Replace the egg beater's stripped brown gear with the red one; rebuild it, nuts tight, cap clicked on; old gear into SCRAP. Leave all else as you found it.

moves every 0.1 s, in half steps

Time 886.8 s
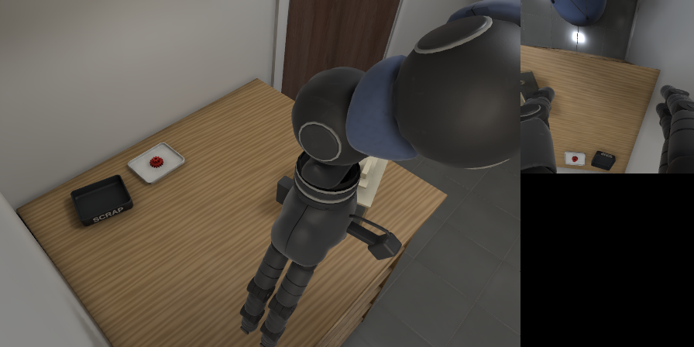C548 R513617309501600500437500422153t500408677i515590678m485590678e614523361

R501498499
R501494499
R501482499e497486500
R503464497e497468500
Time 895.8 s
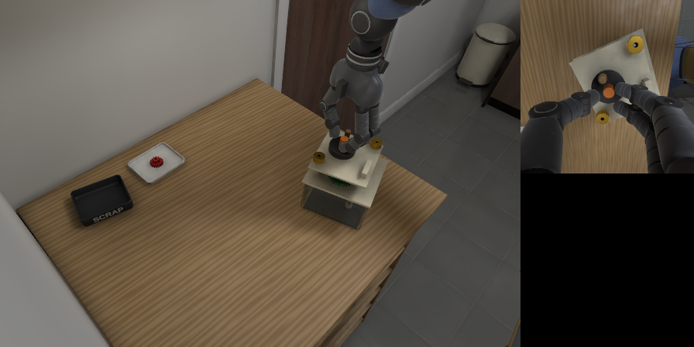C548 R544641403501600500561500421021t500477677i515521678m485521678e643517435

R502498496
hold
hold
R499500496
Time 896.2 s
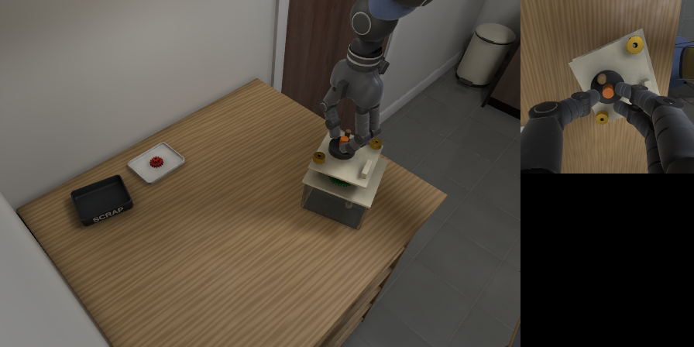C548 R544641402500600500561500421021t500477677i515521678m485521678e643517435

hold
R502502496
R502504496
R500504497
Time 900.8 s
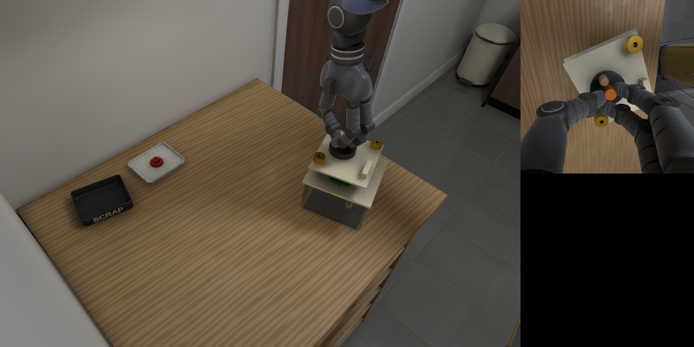C548 R543642403510599487560483422000t500487675i515518679m485500673e638522437

R502494493510500507500t500506498i500487495m500503502
R502494493511500509500t500505499i500488496m500504502
R503492494511500509500t500504499i500489496e514490495
R504494493510500507500m500503501
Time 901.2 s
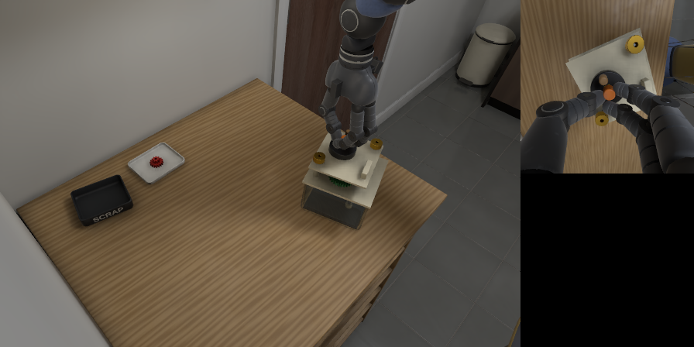C548 R544642402504600495561493421003t500486677i515517679m485504675e641520436

R502492493510500507500t500505498i500490497m500502501
R502488496508500506500t500505498i500491497m500502501
R502478496507500504500
R499468493t500504498
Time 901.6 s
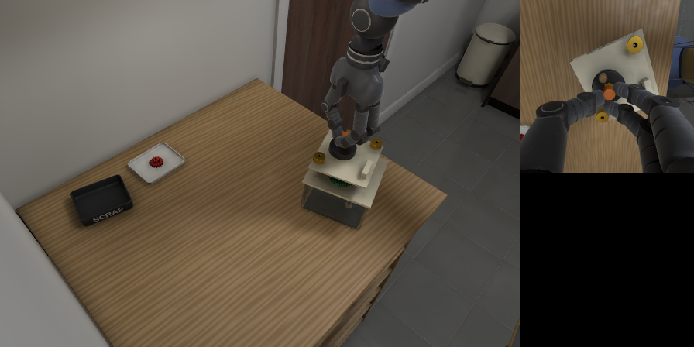C548 R544639402500600500561500421004t500485677i515517679m485505676e643517435

R493462487501502501500
R477472470500506500500m500501500e479486484
R461488449500510500500e450488479
R443502430500516500500e426496479
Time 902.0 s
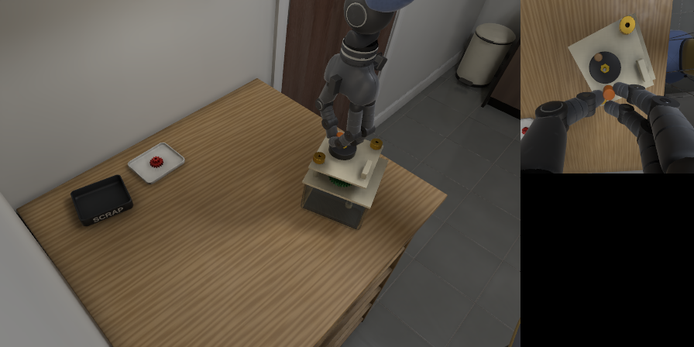C548 R537634394500600500556500417004t500485677i515517679m485506676e638514431

R433514420500520500500e412504479
R436534420500524500500e404516483
R440552425499526501500e404530489
R448570433499526501500e408542496
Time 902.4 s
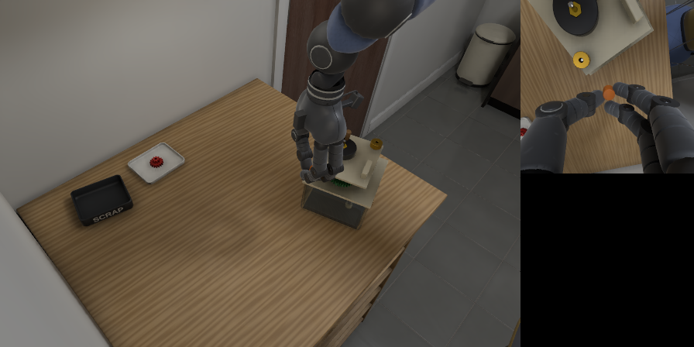C548 R523644378501600501540500408005t500485677i515517679m485506676e617516426

R458586446499526501500e414554502
R469598461499526501500e422564510
R478604471499524501500e430570516
R486604480500522503500e441572519
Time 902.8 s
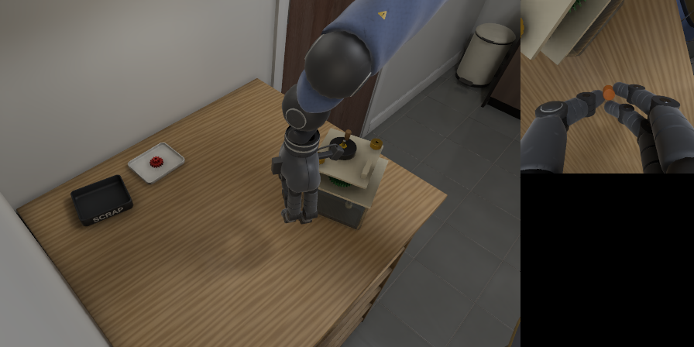C548 R517665370501600500522500403005t500485677i515517679m485506676e598528426

R492602488500520503500e450572520
R497580494500514503500e466558516
R499556496499508501500e478542512
R502536496e487530510
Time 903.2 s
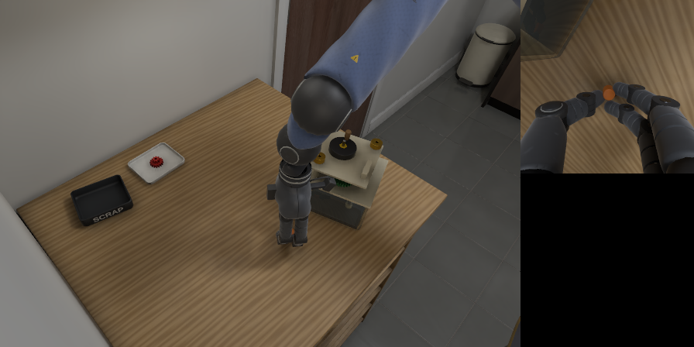C548 R516681369501600500513499401005t500485677i515517679m485506676e589539428

R501522499
R501510499501500501500
hold
hold
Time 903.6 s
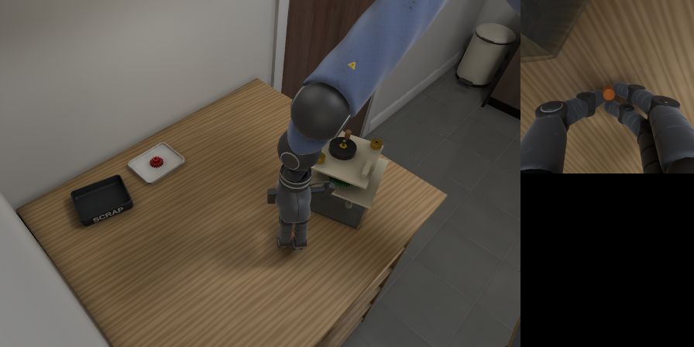C548 R516684369500600500513500401005t500485677i515517679m485506676e588541429

Rt500503499i500493497
Rt500501500i500498499
Rt500499500i500501500m500501500
Rt500498500i500502500m500503500
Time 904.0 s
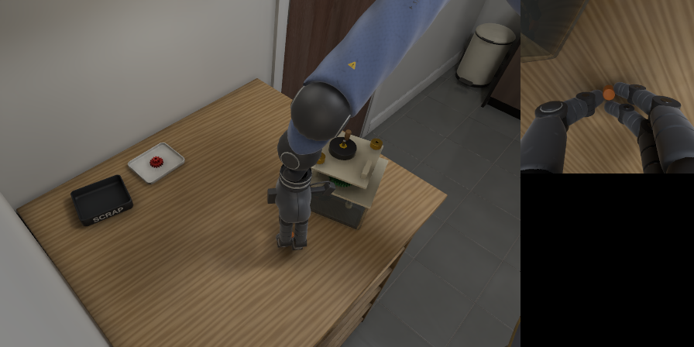C548 R516684369500600500513500401006t500484677i515518679m485506676e588541429

Rt500497500i500503500m500504500
Rt500496500i500504500m500505500
Rt500488499i500511499m500516501
Rt500481500i500518500m500522502
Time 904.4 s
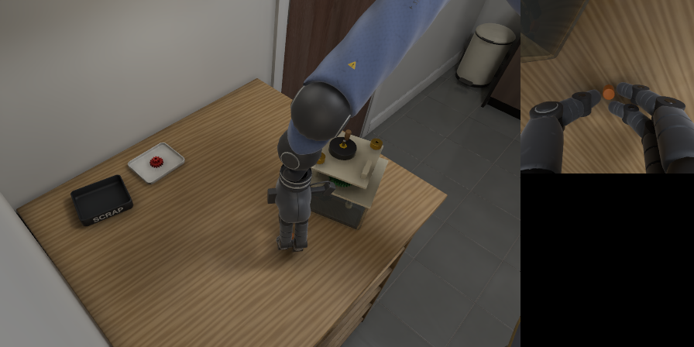C548 R516684369500600500513500401023t500476677i515525678m485516676e588541429

Rt500476500i500523500m500528502
Rt500482500i500516500m500524501
hold
hold
